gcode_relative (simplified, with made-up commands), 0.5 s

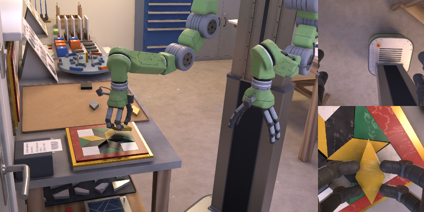R 511 -234 55, -1 0 -100, -92 -38 1, 23, tips 19 -21 130, 18 19 131, -18 19 131, -18 -20 131. L 330 205 137, 0 0 -100, 0 -100 0, 126, tips 18 74 147, 18 -74 147, -18 -74 147, -18 74 147. Base. Camera 1376 665 682, -71 -58 -40, -65 76 5

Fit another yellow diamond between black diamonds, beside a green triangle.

T1 G91 G1 X34.7 Y45.6 Z-9.1 A-0.2 B0.1 C11.8 S8.7
T2 G91 G1 X0.2 Y0.3 Z-0.1
